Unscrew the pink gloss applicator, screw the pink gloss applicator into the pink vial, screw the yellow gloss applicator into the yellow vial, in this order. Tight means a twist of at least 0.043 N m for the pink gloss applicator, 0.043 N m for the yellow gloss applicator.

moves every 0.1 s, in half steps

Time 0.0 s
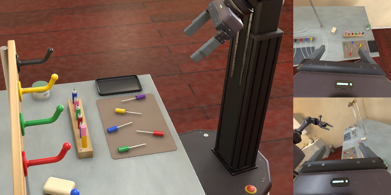C535 R450647617536507407413539470110e489639731 L530642503432573497493498600110e646599536

R501498502 L501498502
L491500502499502498500
L476504504495506495500
R502500501 L453514506490512489500
L430526508486518482490
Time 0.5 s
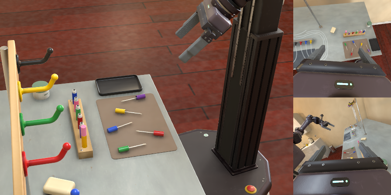C535 R450647617536507407413539470110e489639731 L522644503437577497500504600103e640599529

L417536509483522477500
L417544509483524477500
L431544511485524479489
L450538509488520482500
L461532508491516485500e410540474
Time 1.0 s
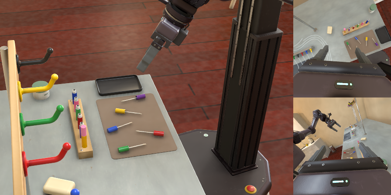C535 R450647617536507407413540470110e490639731 L502656505452588499523514596089e608615508

L460530510491516487490e422508481
L448540509490520485500e411492485
L434556507487526478490e391488490
L428566508488530474500e378486499
L429570510490532475489e380486509
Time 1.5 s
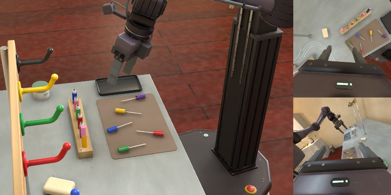C535 R450647617536507407413539470110e490639731 L485671507470595499548516586062e582614506

L435572512492532477500e385482519
Re497498497 L439572511494532478488e382476533
L444574510495532478500e376476548
L446578508495530478489e374484562
L450584507497528479500e374496576
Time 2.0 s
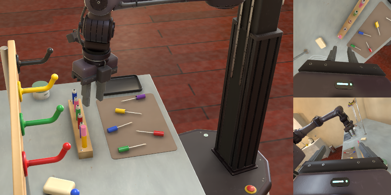C535 R450647617536507407413539470110e490639732 L468692509493600500574506567034e549608516

L457584505499528481500e378514592
L472568503499520487500e409528579
L489548503
L501528502
hold
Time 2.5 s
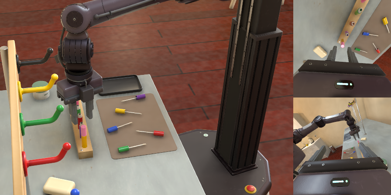C535 R450647617536507407413539470110e490639732 L462705510501600500581500558034e531612531

hold
hold
hold
hold
hold
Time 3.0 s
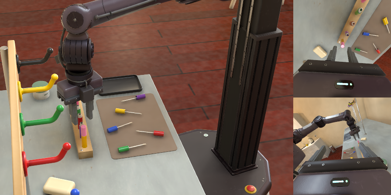C535 R450647617536507407413539470110e490639732 L462706510500600500581500558034e531613530

L510498503
hold
hold
hold
L504506501
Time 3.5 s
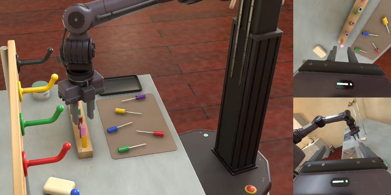C535 R450647617536507407413539470110e490639732 L463706510500600500581500558034e532612530

L504514501
L503524503502500501500
L503532503
L504534501
L504532501
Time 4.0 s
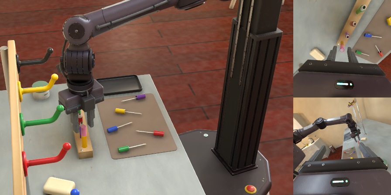C535 R450647617536507407413539470110e490639732 L463714510500600501581499558034e530617532

L504524501499500502500
L506514500
L506504502
L506500502
hold
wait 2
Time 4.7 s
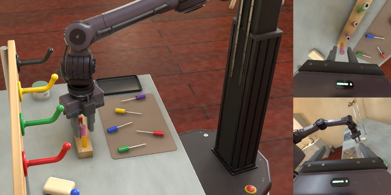C535 R450647617536507407413539470110e490639732 L463717510500600500581500558034e530619532

hold
L506498500
hold
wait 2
L504498501500500500466
hold
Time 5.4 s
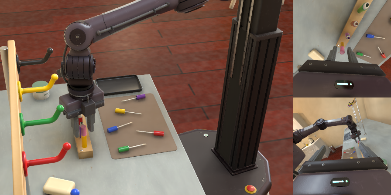C535 R450647617536507407413539470110e490639732 L463717510500600500581500558034e530619532

L506498502
hold
hold
hold
hold
hold
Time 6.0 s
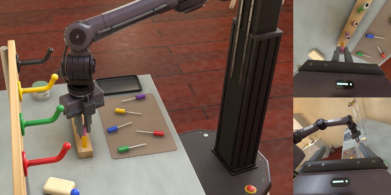C535 R450647617536507407413539470110e490639732 L463717510500600500581500558014e530619532

L506498502500488500500
L506498502500468500500
L504498501500440500500
L504498501500414500500
L504498501499400502500
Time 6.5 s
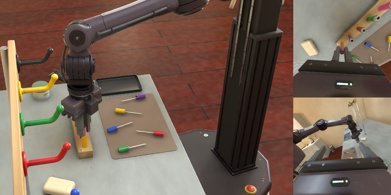C535 R450647617536507407413539470110e490639732 L463717510500600501557499582014e530622533

L504498501499398502500
L504498501500396500500
L504498501500396500500
L504498501499396502500
L504498501499396502500
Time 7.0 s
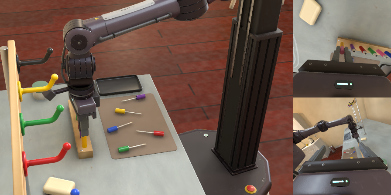C535 R450647617536507407413539470110e490639732 L463717510500600500454500589014e530625533

L506498500500396500500
L506498500500396500500
L506498502498396499500
L506498502500396500500
L506498502500396500500
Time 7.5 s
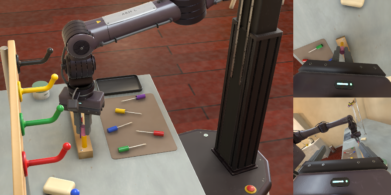C535 R450647617536507407413539470110e490639732 L463716510500600500400500510014e530628534

L506498502500396500500
L506498502500396500500
L506498502500396500500
L506498502500396500500
L506498502500396500500
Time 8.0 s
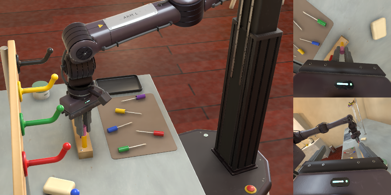C535 R450647617536507407413539470110e490639732 L463716510500600500430500428014e529630536

L506498502500396500500
L506498502500396500500
L506498502500408500500
L506498502500430500500
L506498502500456500500
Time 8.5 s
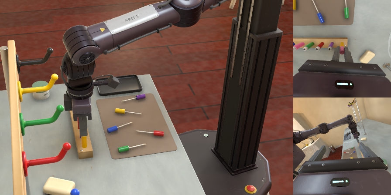C535 R450647617536507407413539470110e490639732 L463716510501600500521500402014e528631537

L506498502499480502500
hold
hold
hold
L506498502500502500514
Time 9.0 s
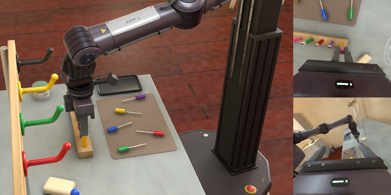C535 R450647617536507407413539470110e490639732 L463716510501600500529500404014e530631536

hold
hold
hold
hold
hold
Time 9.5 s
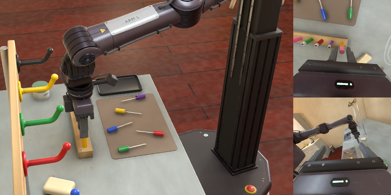C535 R450647617536507407413539470110e490639732 L463716510501600500529500404028e529631537

L508498502500512500500
L508498502500532500500
L505496503499558502500
L507496504499584502500
L508498502500600500500
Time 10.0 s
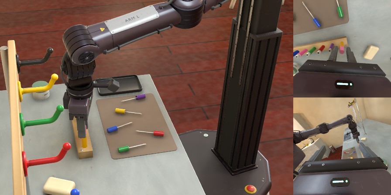C535 R450647617536507407413539470110e490639732 L463716510500600500487500401028e530631535

L508498502500604500500
L505496503500604500500
L506498502500604500500
L506498502500604500500
L507498504500604500500
